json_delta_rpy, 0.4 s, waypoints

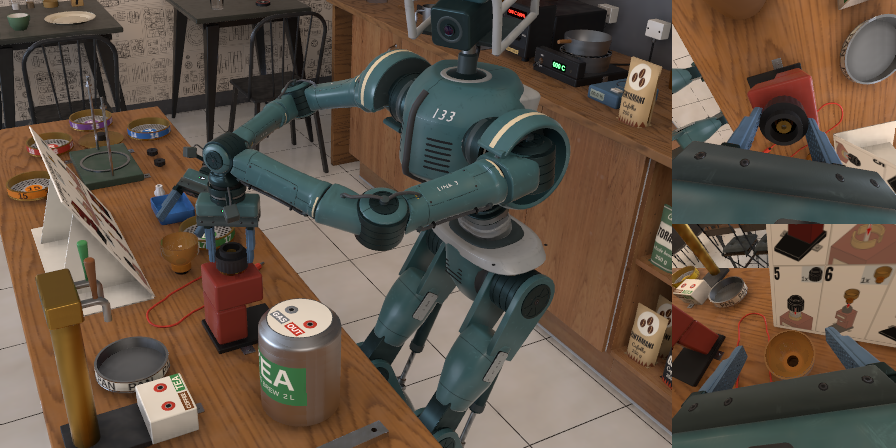R 558 -272 120, 74 35 -57, 42 -91 -1, 110. L 542 -2 181, 0 0 -100, 87 -50 0, 60. Base. Camera 961 1170 934, -42 -77 -49, -88 47 1

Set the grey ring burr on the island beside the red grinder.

{"right": {"position": {"x": -0.4, "y": 0.2, "z": 0.5}}, "left": {"position": {"x": -0.2, "y": 0.0, "z": 5.7}, "rotation": {"roll": -0.9, "pitch": -0.2, "yaw": 45.9}, "grip": 0.45}, "base": {"forward": -0.1, "left": -0.2, "turn_left": 0.0}}
